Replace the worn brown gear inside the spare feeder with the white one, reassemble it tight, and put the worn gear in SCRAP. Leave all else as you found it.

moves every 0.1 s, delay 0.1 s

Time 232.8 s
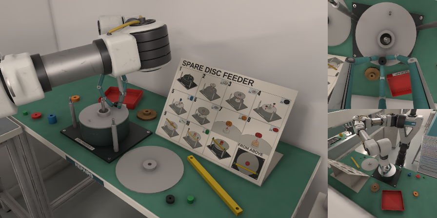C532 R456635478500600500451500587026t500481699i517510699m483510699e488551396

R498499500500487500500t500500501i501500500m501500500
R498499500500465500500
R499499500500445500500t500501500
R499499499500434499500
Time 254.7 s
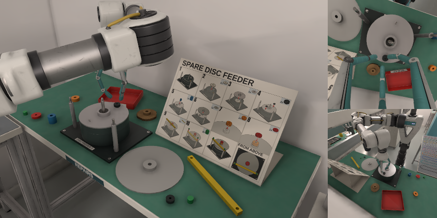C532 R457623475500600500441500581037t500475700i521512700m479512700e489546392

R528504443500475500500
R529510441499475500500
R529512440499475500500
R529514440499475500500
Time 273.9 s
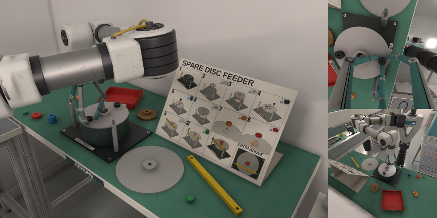C532 R435635453500600500418500442032t500478700i519512699m481511700e492551386

R499499500500427499500
R498499500500428500500
R499499500500428500500
R499499500500428500500e502503496
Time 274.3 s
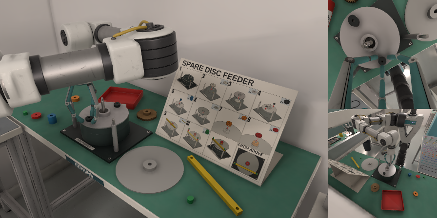C532 R435635453500600500488500401032t500478700i519512699m481511700e492551387

R498499500500427500500
R498499500500427500500
R498499500500427500500e502501496
R499499500500427500500
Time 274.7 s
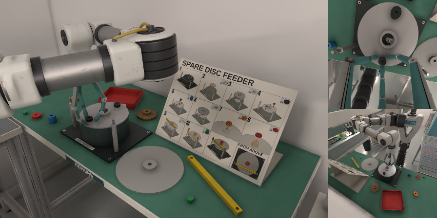C532 R435635453500600500566500425032t500478700i519512699m481511700e492552387

R499499499500428500500
R499499500500428500500
R499499500500428500500e501501497
R498499500500427500500
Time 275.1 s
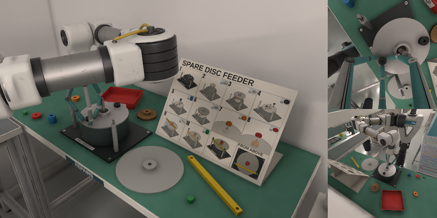C532 R435635453500600500600500498032t500478700i518512699m481511700e492553386

R498499500500427500500i501500500
R498499499500427500500
R499499500499427500500
R499499500499427500500e501500498
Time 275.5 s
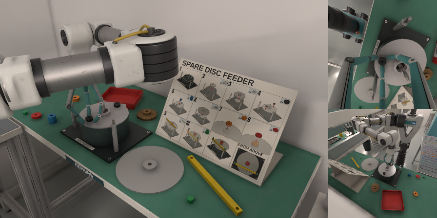C532 R435635453500600500568500573032t500478700i519511699m481511700e492554386

R498499500500434500500t500506500i496497500m505497500
R498499500500445500500
R498499499500461500500t500506500m505497500
R499499500t500501500i499500500m501500500
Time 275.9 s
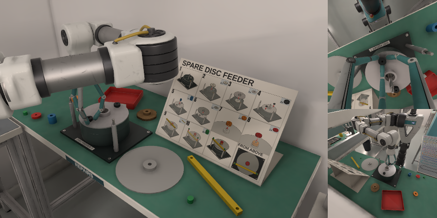C532 R435635453500600500498500600024t500482700i517509699m484509700e492554386

R498499500500491500500t500505498i494497498m508497497
R498499500t500509497i489493496m513494495
Rt500511496i487492495m516493494
Rm515494495
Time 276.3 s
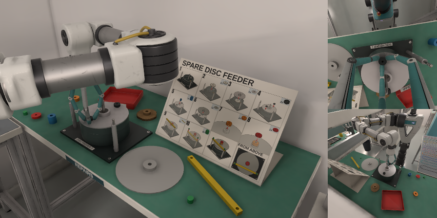C532 R435635453500600500479500598021t500484699i515509699m484508699e492554386

R498498500500504500500t500509497m515495495
R498498500500523500500t500510497i488491495m516495495
R498498500500545500500t500511496i486490494m518494493
R498499500500562500500t500513496i483490494m519491493e500497498
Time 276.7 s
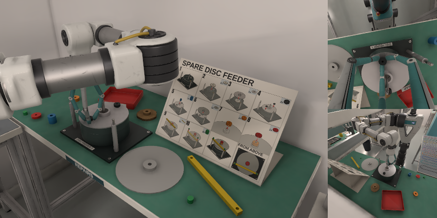C532 R435635453500600500486500599020t500485699i515508699m485508699e492554386

R497499500500570500500i481491493
R497498501500572500500t500513495m518489493
R498498501500573500500i480492492
R498498501500573499500
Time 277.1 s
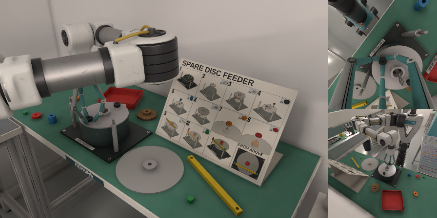C532 R435635453499600500556500583019t500485699i515508699m487508699e492553386

R498498501500573499500e500498499
R499498501500573499500
R499498501500573500500
R499498500500573500500e501496496
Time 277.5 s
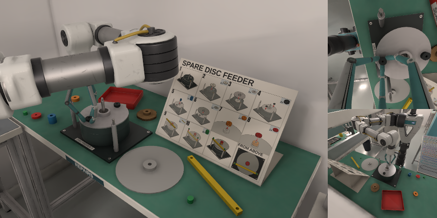C532 R435635453500600500597500523019t500485698i515508699m486508699e492553387

R499498500500573500500
R499498500500573499500
R499498500500573499500
R499498500500572500500
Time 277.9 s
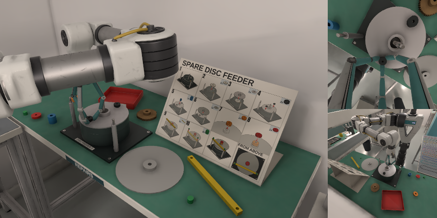C532 R435635453500600500576500435019t500485698i515508699m486508699e492552387

R499498500500572500500e501498497
R499498499500573500500t500510497i483493494m516493494
R499498499500573499500t500509498i485494495m514494495
R499498499500573499500t500511497i483493494m516493494
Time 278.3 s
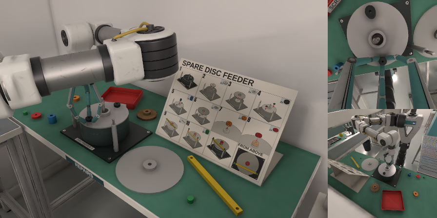C532 R435635453500600500503500400019t500485698i515508699m486508699e492552387

R499499499500573500500t500513496i481492493m518492493e500497498
R499499499500573500500m519491493
R499498499500573500500i480492493
R499498499500572500500
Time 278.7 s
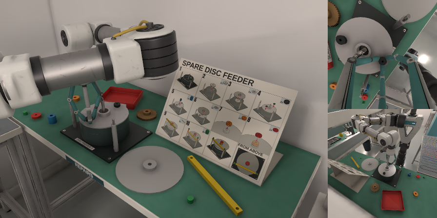C532 R435635453500600500427500431019t500485699i515508699m486508699e492551386

R498499499499572500500e501496498
R498499499500573500500
R498498499500571500500t500510497i485494495m514493495
R498498499500561500500t500503499i495498498m505498498
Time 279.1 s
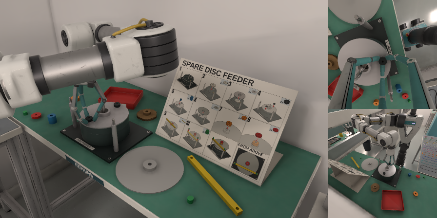C532 R435635453500600500400500497019t500485699i515508699m486508699e492550387

R498498499500548500500t500499500i501500500m499500500
R498499500500530500500t500499500i501501500m499501500
Rt500498500i501501500m499501500
R498499500t500498500i502502500m498501500
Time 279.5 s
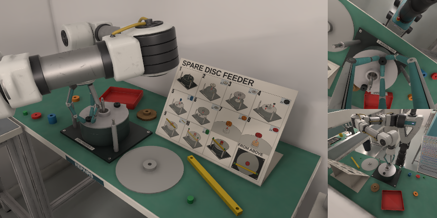C532 R435635453500600500422500563023t500483699i516508699m484509699e492549387

Rt500495500i504503500m496502500
Rt500494500m496502500
Rt500496500
R498499500500488500500t500500501i499500500m499500500
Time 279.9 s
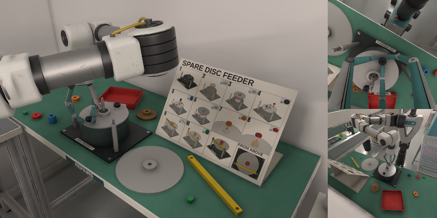C532 R435635453500600500425500566032t500478699i520511699m481511699e492549387

R498499500500465500500t500501500m500499500e501500497
R498499500500445500500t500501500
R499499500500433500500
R499499500500429500500
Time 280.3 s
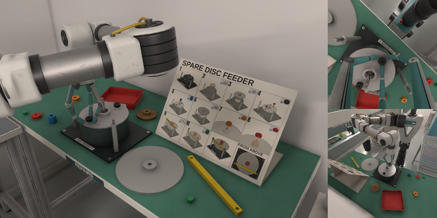C532 R435635453500600500408500540032t500477699i519511699m480511699e492549387

R499499500500428500500
R499499499500428499500e500502499
R498499499500428499500
R498499500500427500500
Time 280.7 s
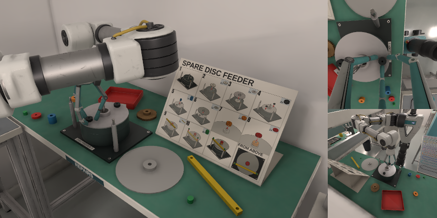C532 R435635453500600500408500461032t500477699i519511699m480511699e492551387

R498499500500427500500
R499499500500427500500e502502496
R499499500500428500500
R499499500500428500500
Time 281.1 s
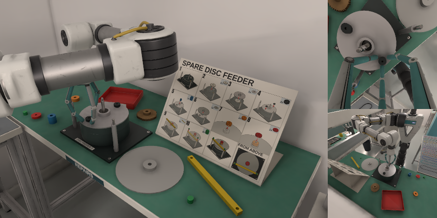C532 R435635453500600500458500409032t500477699i519511699m480511699e492552387

R499499500500427500500
R499499500501427500500e502502495
R498499499500427500500
R498499500500428500500
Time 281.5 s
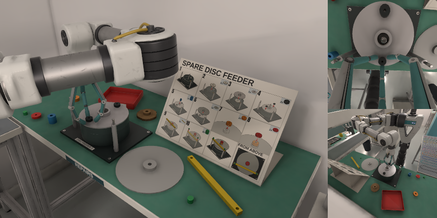C532 R435635453500600500549500413032t500477699i519511699m480511699e492552387

R498499500500428500500
R499499500500428500500e501501497
R499499499500427500500
R499499500500427500500
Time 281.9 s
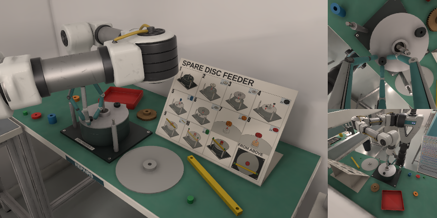C532 R435635453500600500597500478032t500477699i518512699m480511699e492553386

R498499500500427500500i501500501
R499499500500427500500
R499499500500427500500e501501497
R499499500500428500500
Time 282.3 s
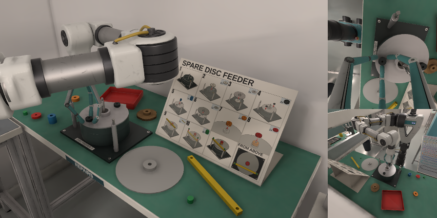C532 R435635453500600500582500558032t500477699i519512700m480511699e493554386

R498499500500428500500
R498499500500434500500t500505500i495497500m504498500
R498499500500445500500
R498499500500461500500t500505500i495497500m504498500
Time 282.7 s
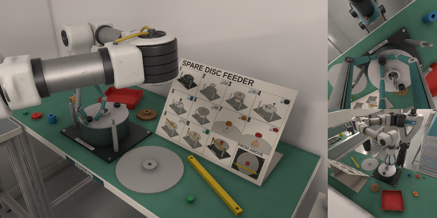C532 R435635453500600500523500597032t500478699i519511700m480511699e493554386

R498499500500478499500t500504500m504498500
Rt500505498i493495497m507497498
Rt500510496i486491494m514493495
Rt500514494i481487491m519490492
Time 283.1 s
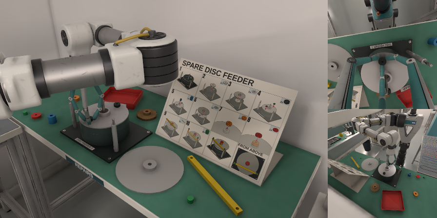C532 R435635453500600500479500598022t500483700i514509700m484508700e492555386

Rt500514495i482488492m519491492
R499498500500504500500t500513496m519492493
R499498500500523500500e501497497
R499498500500545500500
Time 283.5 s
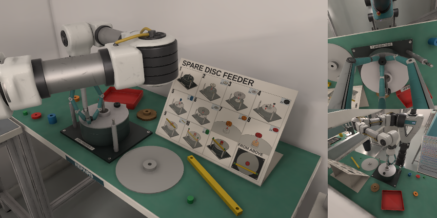C532 R435635453500600500479500598019t500484698i513509699m485507699e492555386

R498498500500562500500
R498498500500570500500e501497497
R498498500500572500500
R498498500500573500500
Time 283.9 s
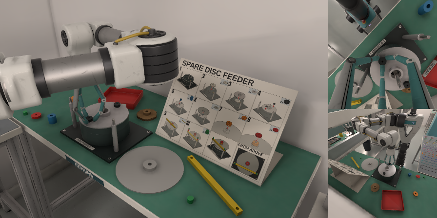C532 R435635453500600500548500588019t500484698i514507699m486508699e492554386

R498499500500573500500
R498499500500573500500e501498497
R498498500500572500500
R498498500500572500500i481490492m517491493
